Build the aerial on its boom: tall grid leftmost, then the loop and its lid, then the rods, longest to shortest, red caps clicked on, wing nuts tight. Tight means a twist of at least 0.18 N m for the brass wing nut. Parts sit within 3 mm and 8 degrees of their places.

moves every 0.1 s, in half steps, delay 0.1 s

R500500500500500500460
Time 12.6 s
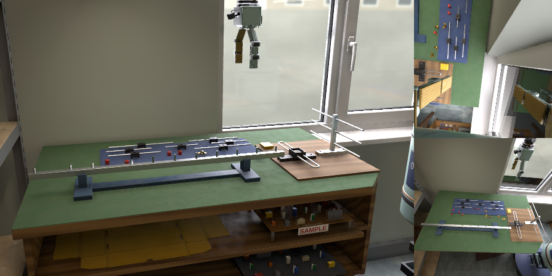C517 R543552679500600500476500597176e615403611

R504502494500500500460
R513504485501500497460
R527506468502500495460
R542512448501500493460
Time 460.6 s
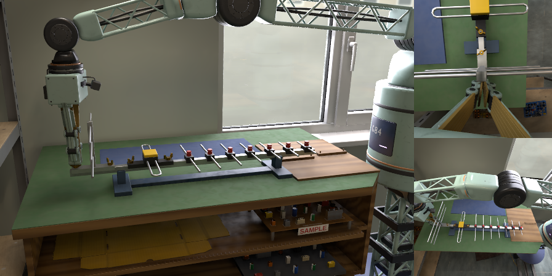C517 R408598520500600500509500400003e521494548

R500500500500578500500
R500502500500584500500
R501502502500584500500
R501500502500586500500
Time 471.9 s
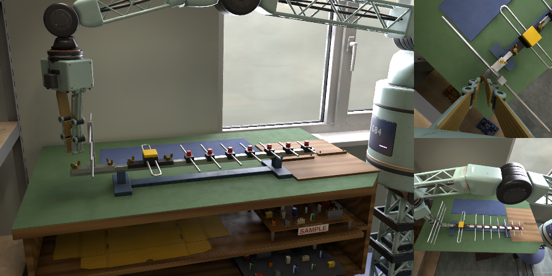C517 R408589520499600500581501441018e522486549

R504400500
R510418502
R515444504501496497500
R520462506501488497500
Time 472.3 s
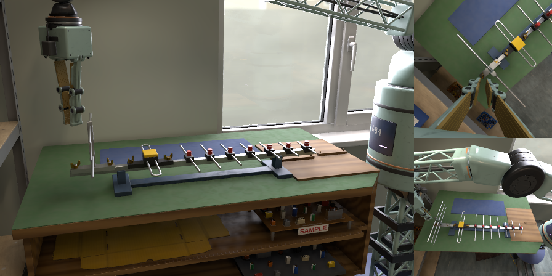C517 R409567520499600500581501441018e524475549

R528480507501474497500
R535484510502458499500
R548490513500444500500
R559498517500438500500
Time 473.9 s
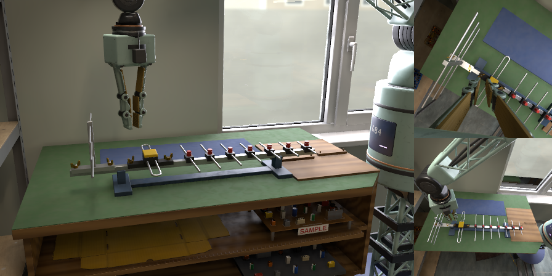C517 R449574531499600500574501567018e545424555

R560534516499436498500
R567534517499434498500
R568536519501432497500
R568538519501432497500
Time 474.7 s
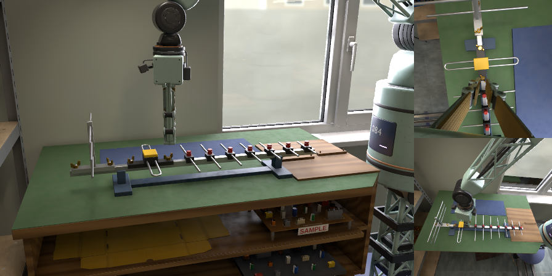C517 R474587538499600500496500600018e551414557

R527514510501474497500
R516508506501484497500
R507504501
hold
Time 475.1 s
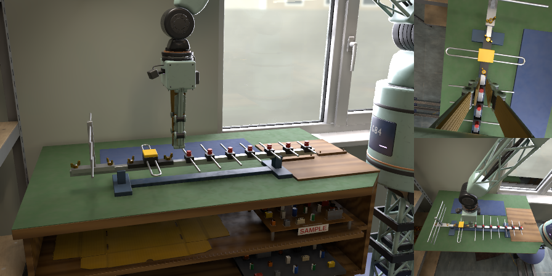C517 R480591540499600500474500597018e552413557

hold
R500500500500500500500
hold
R500500500500500500516
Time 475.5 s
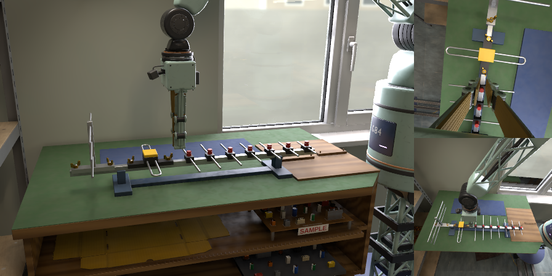C517 R481591540500600500474500596018e552414557

R500508500
R500522500
R500536500
R500544500
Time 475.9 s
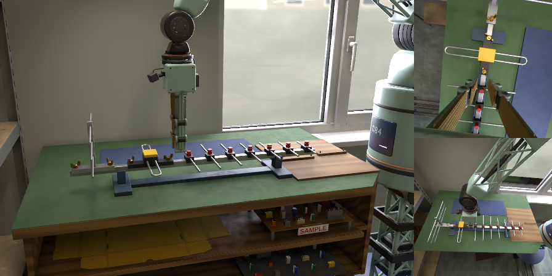C517 R481594540500600500474500596034e551415557

R500546500
R500544500
R502536499
R500524500
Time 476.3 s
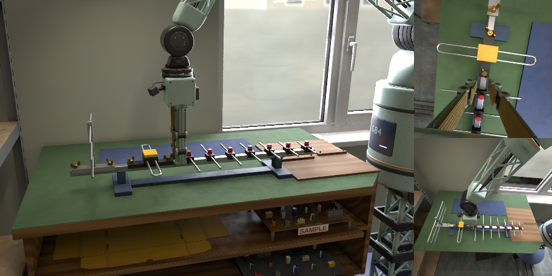C517 R481604540500600500474500596034e546421556

R500512500
R500506500
hold
hold
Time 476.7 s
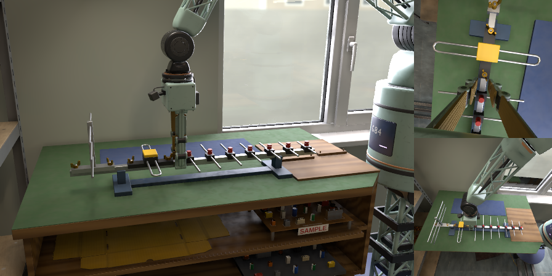C517 R481606540500600500474500596034e545424555

R500500500500500500466
hold
hold
hold
hold
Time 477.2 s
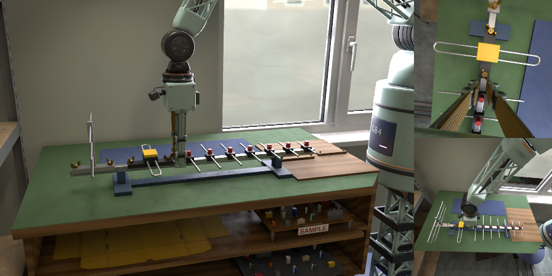C517 R481606540500600500474500596020e545424555

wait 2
R497500499
R495500498
R485500496
R474500492
R462500489
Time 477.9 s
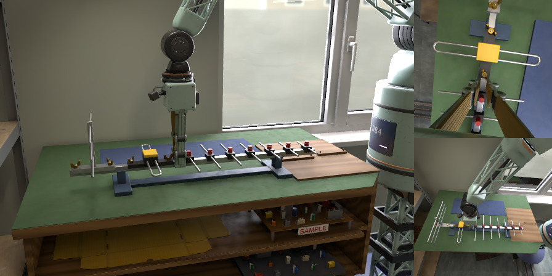C517 R481606540501600500474500596018e545424555

R451500485498500505500
R447500485
R440500484
R447500485
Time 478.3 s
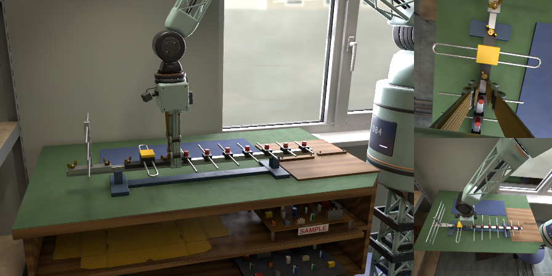C517 R476606539503600501473500596018e542428555

R447500485
R444500484
R444500484
R447500485
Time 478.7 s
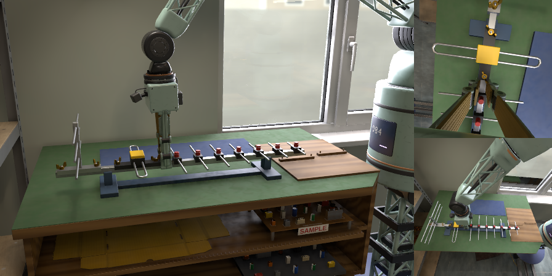C517 R470606537504600501473500596018e540432554

R449500484
R447500485
R447500485
R447500485
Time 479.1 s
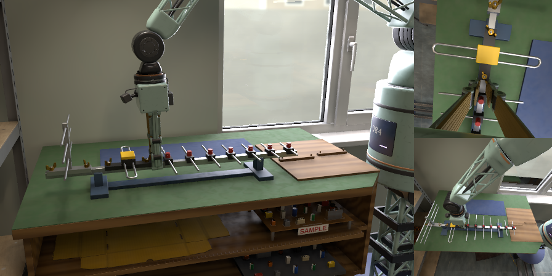C517 R463606535504600501474500596018e538436553

R447500485
R447500485
R451500485
R457500489
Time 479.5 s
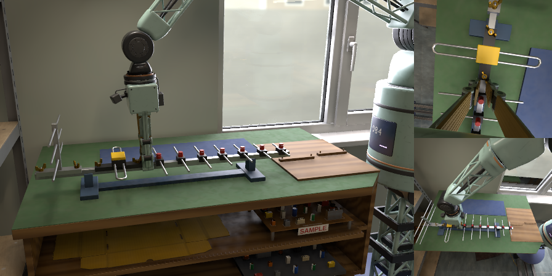C517 R457606533504600501474500596018e536440553

R465500490
hold
hold
R482500495
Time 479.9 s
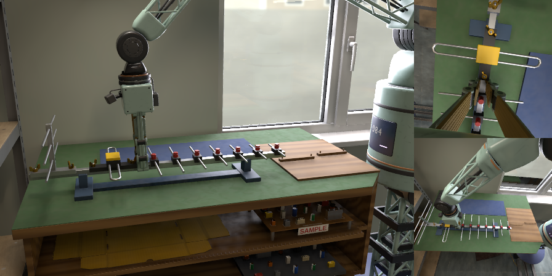C517 R454606532504600501474500596018e535442552

R490500498
R493500499
hold
hold
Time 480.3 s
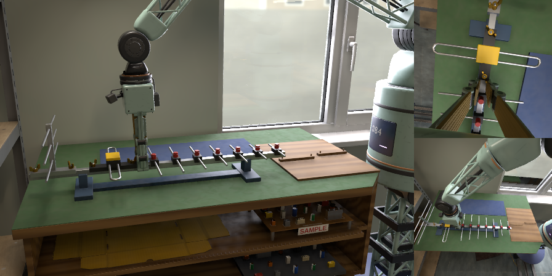C517 R454606532502600501473500596018e535441552

R493500499500500504519
hold
hold
hold
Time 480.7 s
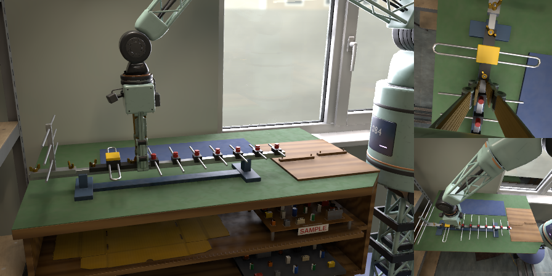C517 R454606532501600501474500596023e536441552

R494498496
hold
R494494496
R494482496
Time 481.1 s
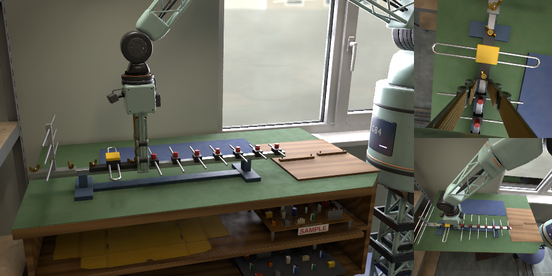C517 R454606533501600501473500596036e536440553

R494462496
R499434498498500501500
R507412501
R520394506
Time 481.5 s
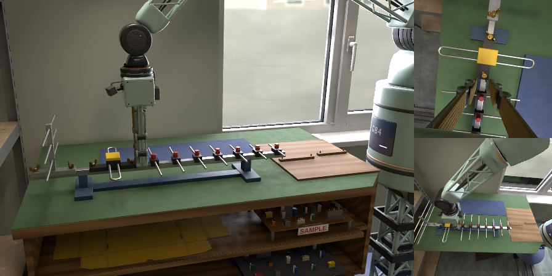C517 R453601532500600501473500596037e538435553

R535384508
R548384513
R555390514
R554402512
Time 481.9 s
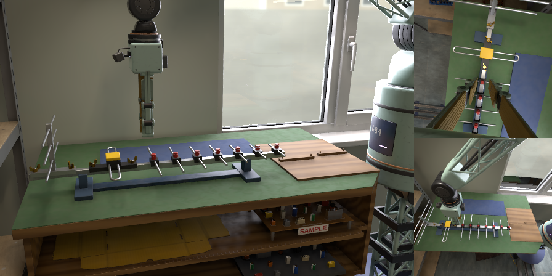C517 R458579533499600500473500596037e549417556

R547414511
R537432509
R528448507
R518466505
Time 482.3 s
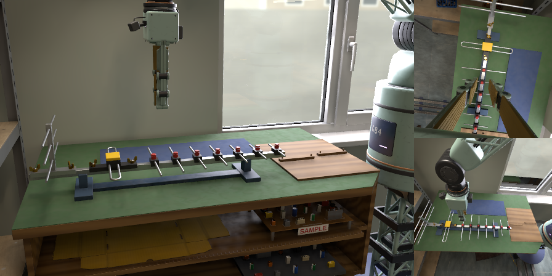C517 R470557536498600499473500596037e562401559

R512482503
R505492502
R500498500
hold
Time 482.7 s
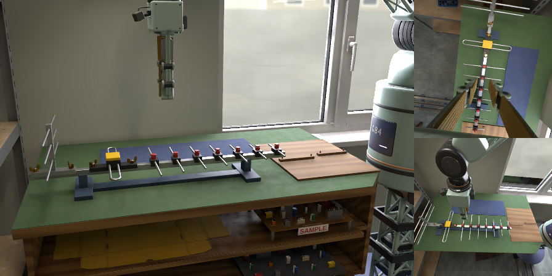C517 R472552537499600500473500596037e565398560

hold
hold
hold
hold
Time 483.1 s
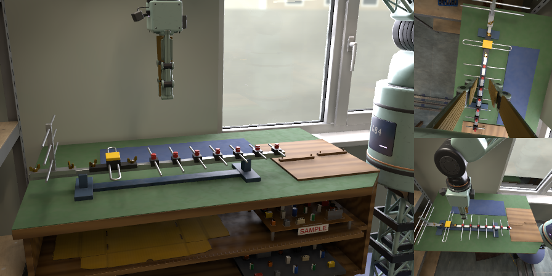C517 R472552537500600500473500596037e565398560

hold
hold
hold
hold
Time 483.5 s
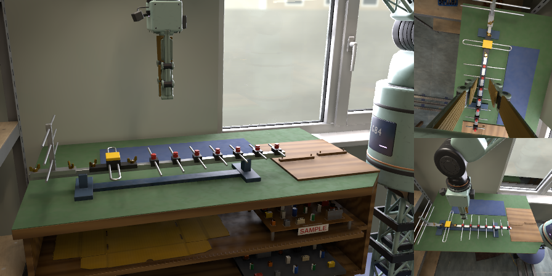C517 R472552537500600500473500596037e565398560

hold
hold
hold
hold
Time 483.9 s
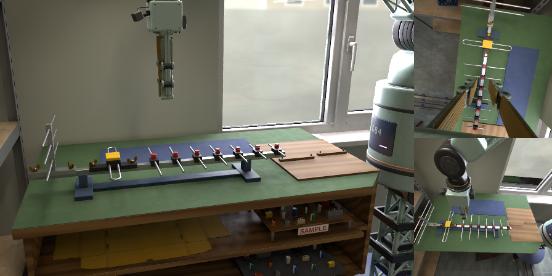C517 R472552537500600500473500596037e565398560

done
